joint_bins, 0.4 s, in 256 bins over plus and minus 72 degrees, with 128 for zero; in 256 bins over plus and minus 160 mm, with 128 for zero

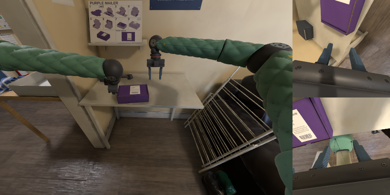R joints 103 27 -95 92 -66 98 59, 766 -25 183, -26 -2 -97, 11 -99 0, 60. L joints 117 51 -111 136 67 -93 3, 642 228 165, 52 30 -80, -82 -8 -57, 45. Torso joints 523. Base. Camera 149 6 494, 78 4 -62, 5 -100 0

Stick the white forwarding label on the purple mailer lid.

128 130 128 128 128 129 126 138 129 131 129 126 133 128 122 104 128 128 128 128
